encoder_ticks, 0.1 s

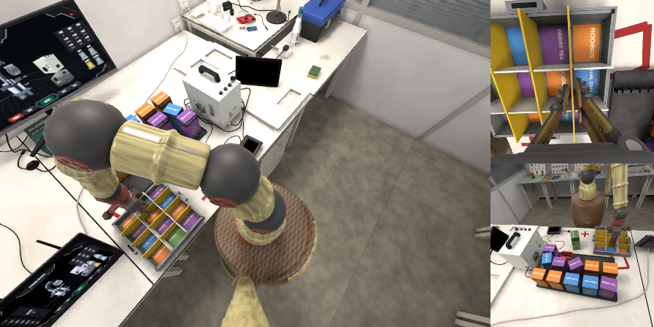R joints -22 21 40 94 0 25 119, 503 195 63, 0 0 -100, 99 -10 0, 13. Torso joints 234. Base. Camera 11 141 955, 23 -38 -89, -85 -53 1
1793,2283,2501,3121,2045,2335,3398,13,234,0,0,2048

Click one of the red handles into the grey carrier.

1796,2255,2490,3136,2044,2359,3395,26,234,0,0,2048
